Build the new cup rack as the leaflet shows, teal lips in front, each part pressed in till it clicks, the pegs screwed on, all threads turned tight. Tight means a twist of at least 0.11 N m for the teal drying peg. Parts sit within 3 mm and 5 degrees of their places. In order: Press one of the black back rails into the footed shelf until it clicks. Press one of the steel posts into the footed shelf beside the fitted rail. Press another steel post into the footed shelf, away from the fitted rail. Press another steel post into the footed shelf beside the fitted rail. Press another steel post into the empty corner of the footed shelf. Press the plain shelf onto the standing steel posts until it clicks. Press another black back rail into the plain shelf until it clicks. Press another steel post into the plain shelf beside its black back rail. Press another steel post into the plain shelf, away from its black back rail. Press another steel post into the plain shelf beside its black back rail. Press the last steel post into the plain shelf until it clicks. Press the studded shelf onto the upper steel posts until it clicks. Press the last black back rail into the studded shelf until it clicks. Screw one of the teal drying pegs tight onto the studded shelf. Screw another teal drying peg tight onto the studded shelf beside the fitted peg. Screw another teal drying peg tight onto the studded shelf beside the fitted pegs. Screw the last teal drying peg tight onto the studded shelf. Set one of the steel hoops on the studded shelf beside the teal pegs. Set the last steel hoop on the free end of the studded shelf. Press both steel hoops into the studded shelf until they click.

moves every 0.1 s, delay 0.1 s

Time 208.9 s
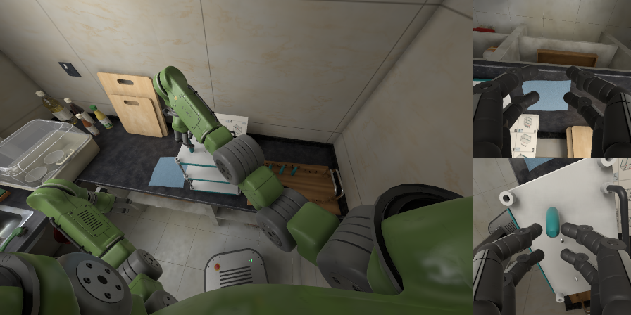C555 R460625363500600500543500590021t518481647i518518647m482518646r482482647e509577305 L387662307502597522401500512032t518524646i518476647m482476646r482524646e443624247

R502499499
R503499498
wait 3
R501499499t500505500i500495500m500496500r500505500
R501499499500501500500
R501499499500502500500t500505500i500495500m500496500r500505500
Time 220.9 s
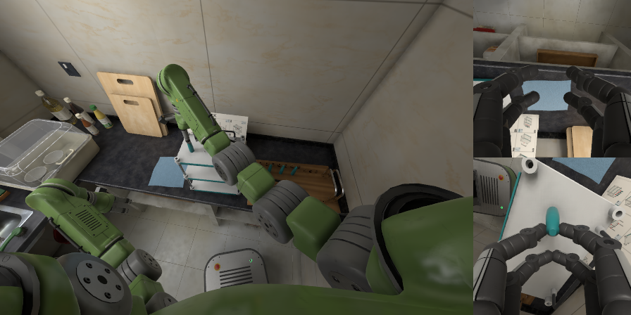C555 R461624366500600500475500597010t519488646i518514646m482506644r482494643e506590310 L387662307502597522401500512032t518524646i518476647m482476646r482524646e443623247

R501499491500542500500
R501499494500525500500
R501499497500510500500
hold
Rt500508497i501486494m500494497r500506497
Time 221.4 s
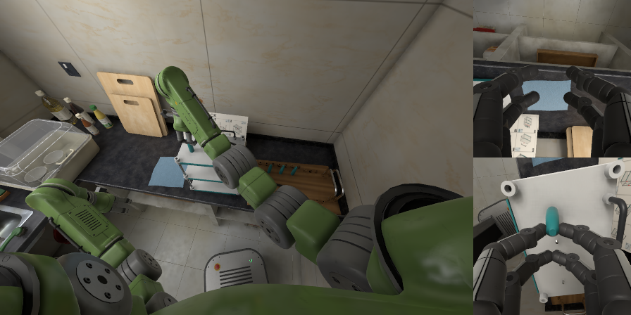C555 R461624364500600500525500597010t519488646i518514646m482506644r482494643e507590308 L386662307502597522401500512032t518524646i518476647m482476646r482524646e443623247

Rt500504499i501492497m500498499r500502499
R502499498500499500500t500501500i500497499m500499500r500501500
R502499499500496500500t500500499i500501500m500500499r500500499
R502500501500485500500t500499500m500501500r500499500
R502501503500472500500t500498500i500501500m500501500r500499500
R502502505500460500500t500498500i500502500m500502500r500498500
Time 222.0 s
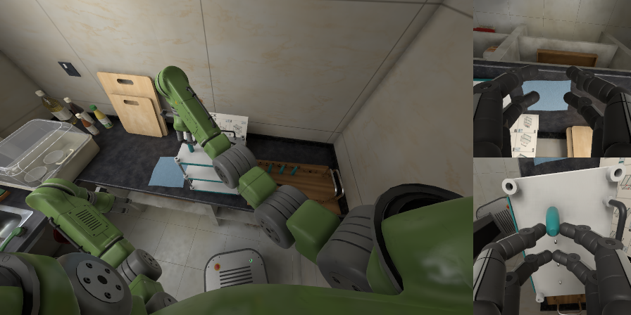C555 R461624364500600500516500599014t518486646i518516647m482507644r482493644e507590308 L386662307502597522401500512032t518524646i518476647m482476646r482524646e443623247

R501503506500453500500t500495500i500504500m500507501r500493501
R500503506500451500500i500504500m500509502r500491502
R498502505500450500500m500509502r500491502
R497501505500450501500t500498501i500501500m500507502r500493502
R496502504500451501500t500499500
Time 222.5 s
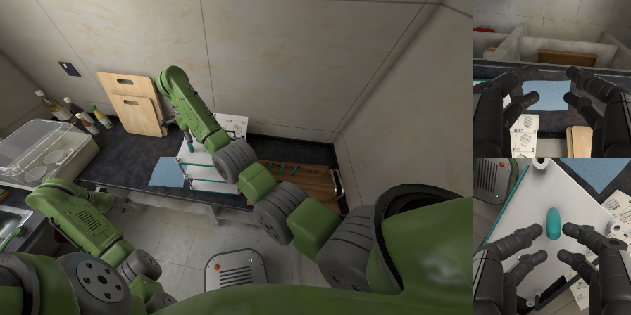C555 R460626367500600500440500580023t518481646i518520647m482515645r482485645e507586310 L387662307502597522401500512032t518524646i518476647m482476646r482524646e443623247

R496501503500456500500
R497501500500464500500
R499500499500478501500m500501500r500499500
R501500499
R502499499501499500500
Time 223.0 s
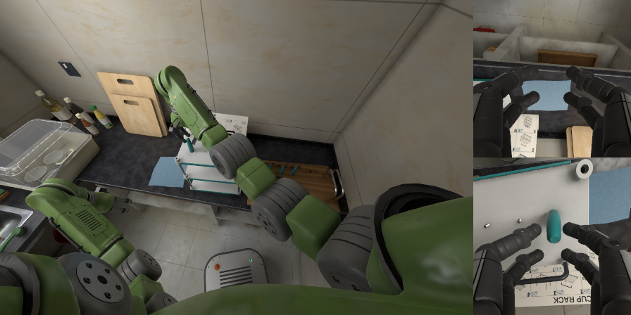C555 R458627369500600499403500522024t518480646i518521647m482519647r482481646e506582311 L387662307502597522401500512032t518524646i518476647m482476646r482524646e444623247

hold
hold
R502499499500501500500t500502500i500496499m500497500r500503500
Rt500504500i500494499m500495500r500505500
R502500499500502500500i500494500
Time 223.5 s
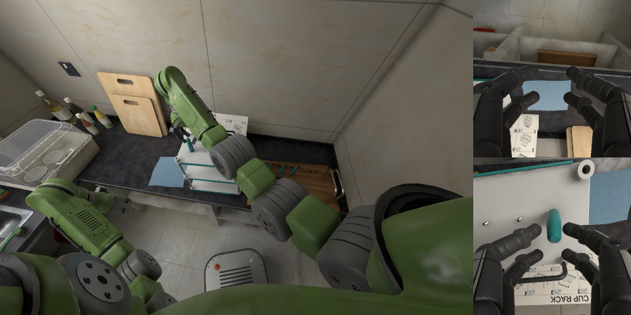C555 R458627369500600500402500522024t518481646i518520647m482519647r482480646e506582311 L387662307502597523401500512032t518524646i518476647m482476646r482524646e443623247

R502500498t500504500i500501500m500495500r500505500
R502499498500502500500t500504500i500501500m500495500r500505500
R502499498500502500500t500504501m500495500r500505500
R502499498500503500500t500504500m500496500r500504500
R503499498500505500500t500504498i500491497m500492497r500507497
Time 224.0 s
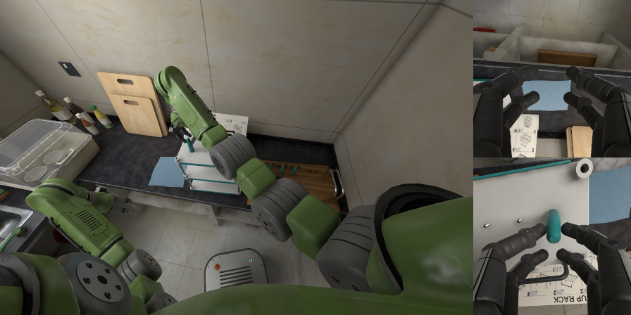C555 R458627369500600500403500525016t518487647i518519647m482512647r482488647e506582311 L387662307502597522401500512032t518524646i518476647m482476646r482524646e444623247

R504499498500513500500t500516491i500474488m500477487r500523487
R505499497500523500500t500526485i500460477m500465476r500535476
R506499496500531500500t500528482i500458473m500465473r500535474
R506499495500537501500t500528482i500458473
R506499494500539501500r500534475
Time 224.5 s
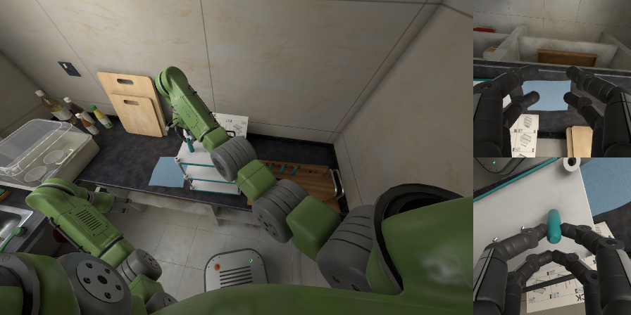C555 R459628368500600500415500553010t518489645i518516646m482505643r482495643e507585310 L387662307502597522401500512032t518524646i518476647m482476646r482524646e444623247

R506498494500540500500t500528483m500466475
R505498494500540499500
R504498494500539500500
R504498494500535500500
R504498495500529500500
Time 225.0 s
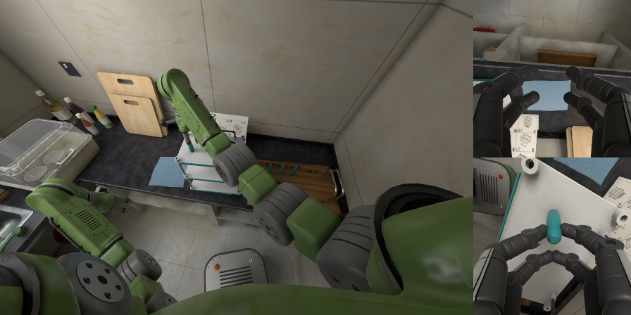C555 R461628366500600500470500595010t517490645i518515646m482505643r482495643e507590309 L387662307502597523401500512032t518524646i518476647m482476646r482524646e444623247

R503499497500517500500
R503498498500507500500
R504498499
hold
R503499498
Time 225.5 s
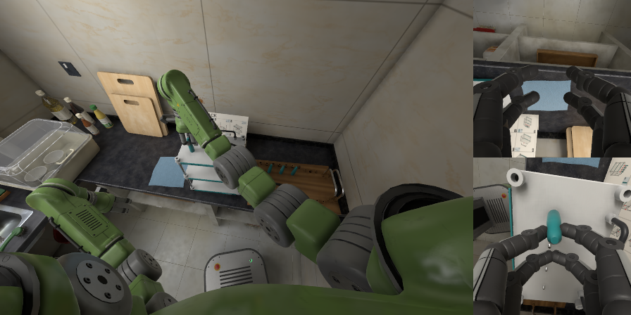C555 R461628365500600500497500600010t516490645i518516646m482505643r482495643e508592309 L387662307502597522401500512032t518524646i518476647m482476646r482524646e444623247

hold
Rt503528483i499458473
R503499499500500500500i498458473
Rt502524486i498463478m500470479r500530480
Rt501511495i499483493m500486493r500514493
R504498500t499500500i500500501m500501500r500499500
R504499500500499500500t499499500i500501500m500502500r500498500
R504499500t500499500i500501500m500503500r500497500
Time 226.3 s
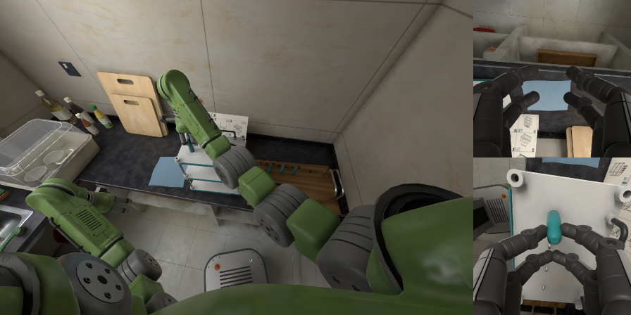C555 R461627365500600500497500600012t517489646i518516646m482506644r482494644e507592309 L387662307502597523401500512032t518524646i518476647m482476646r482524646e444623247

Rt500499499i500502499m500503499r500497499
Rt500496499i500504499m500505500r500495500
Rt501493500i500506500m500511502r500490502
Rt502493501i500505501m500511503r500489503
R501498498t502496501i500502501
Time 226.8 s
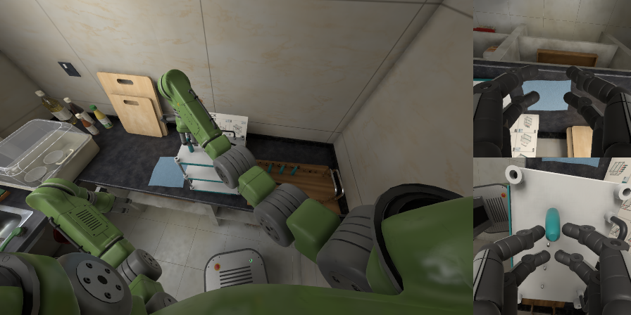C555 R461627365500600500496500600022t516483645i518521646m482512644r482488644e507592309 L386662307502597522401500512032t518524646i518476647m482476646r482524646e443623247

R501490498t501493501i500506501m500510502r500489502
R502480498t500493501i500505500m500509501r500491501
R504475499501499500500i500504500
R508477499500497500500t500497500r500496500
R523483502500491500500
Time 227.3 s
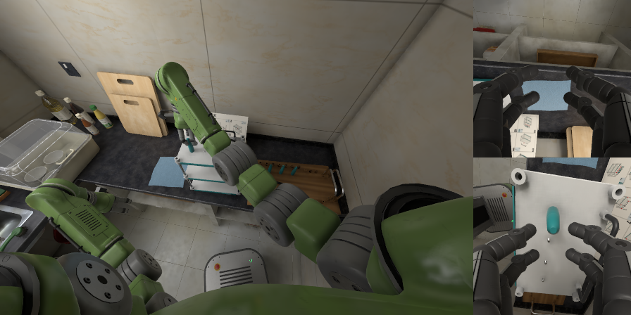C555 R461621365500600500496500600038t518473647i518527647m482526647r482474647e507587309 L387662307502597522401500512032t518524646i518476647m482476646r482524646e444623247

R541490505500483500500
R557497507500477500500
R565501509500474500500
R568507510499473499500
R567512510499472499500
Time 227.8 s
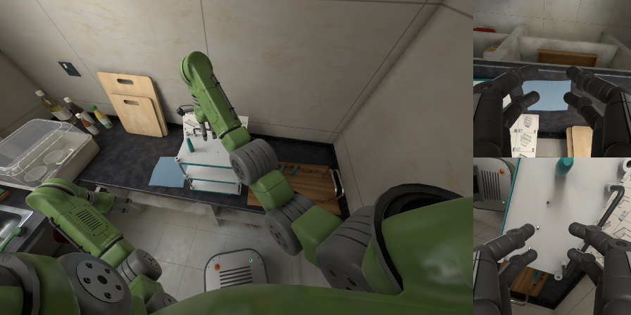C555 R482617368499600501465499594039t518472647i518528647m482528647r482472647e521583306 L387662307502597522401500512032t518524646i518476647m482476646r482524646e444623247

R565517510500472499500
R563521510500473499500
R561525509500473499500e530503494 Le500501501
R560529509500473500500
R557534509500474500500
